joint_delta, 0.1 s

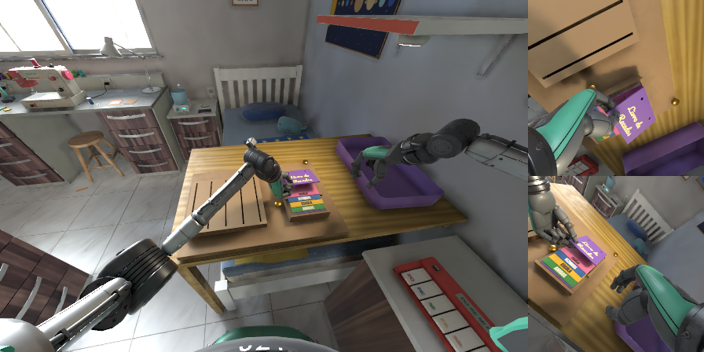R joints 41 81 -40 116 72 -56 18, 469 -309 190, 0 0 -100, 95 30 0, 32, tips 15 24 124, 24 70 126, 6 71 125, -10 40 66, -21 39 59. L joints 42 4 -45 82 36 -75 156, 546 -122 115, 40 -85 -35, 1 -37 93, 0, tips 20 -60 116, 19 -72 127, 5 -66 124, -10 -40 66, -22 -39 59. Torso joints 334. Base. Head -2 41. Camera 104 -3 556, 73 -2 -69, -3 -100 0

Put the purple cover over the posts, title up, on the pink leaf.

Rt500500500i500500500r500500500l500500500 L497500499498498507498500t502475479i501516496m500509496r500500500l500500501 B500500500
